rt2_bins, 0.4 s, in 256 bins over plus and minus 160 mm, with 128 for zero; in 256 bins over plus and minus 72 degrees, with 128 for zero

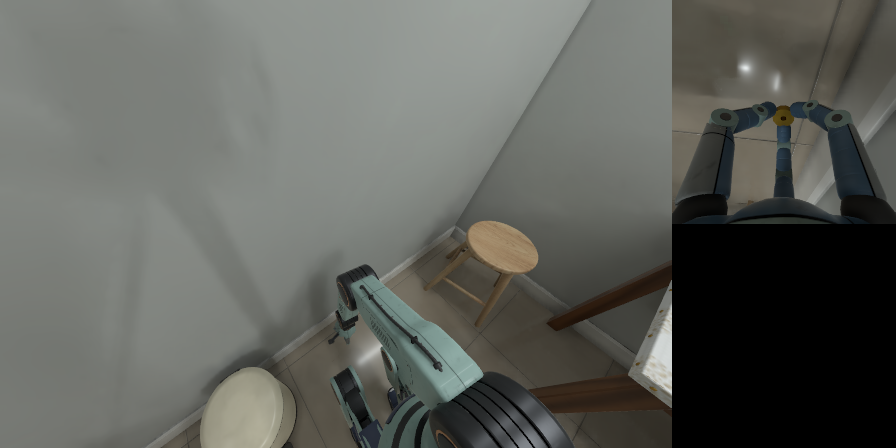R 361 -2 101, 1 0 -100, 98 -20 1, 19, tips 0 -19 146, 15 8 146, -15 9 146. Base. Head -26 49. Camera 89 176 1278, 59 -29 -75, -43 -90 0

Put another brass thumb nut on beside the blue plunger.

0 129 128 162 128 128 128 247 128 128 128 128 128 128 128 128 128 128 128 128 128 128
